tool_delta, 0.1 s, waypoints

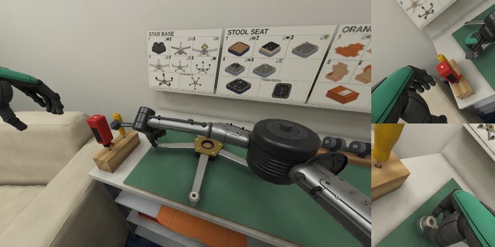R -137 379 429, 2 100 5, -3 -5 100, 5, tips 16 32 124, 16 59 125, 6 46 63, -10 43 56, -22 42 51. L -364 152 271, 1 100 -1, -20 -1 -98, 62, tips 15 -8 124, 21 -85 126, 4 -85 125, -12 -86 122, -27 -88 109. Base. Head 0 20. Camera 436, 0 54 84, 100 0 0

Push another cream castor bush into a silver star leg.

R500500501500500500495t500503499i500497499m500500500r500500500l501500500 L499500501500500500499t499501500i500500500m500500500r500500500l500501500 B500500501 E502500
